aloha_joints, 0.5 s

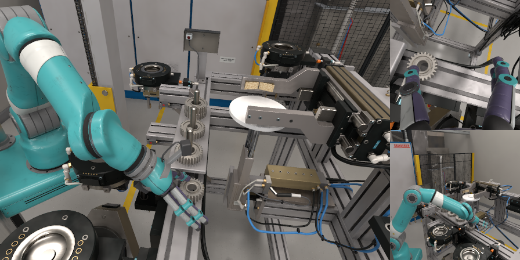R joints 83 23 96 40 46 -16, 237 -481 66, 56 -41 -72, -46 -88 15, 106, tips 0 -64 122, 10 63 123, -10 63 123. Torso joints 582. Camera 28 -703 471, 54 59 -60, 76 -64 6
[1.441, 0.404, 1.682, 0.699, 0.801, -0.276, 1.00, 0.000, -0.064, 0.122, 0.010, 0.063, 0.123, -0.010, 0.063, 0.123, 0.582]

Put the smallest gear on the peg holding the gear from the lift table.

[1.423, 0.484, 1.685, 0.808, 0.728, -0.353, 1.00, 0.000, -0.064, 0.122, 0.010, 0.063, 0.124, -0.010, 0.063, 0.123, 0.582]
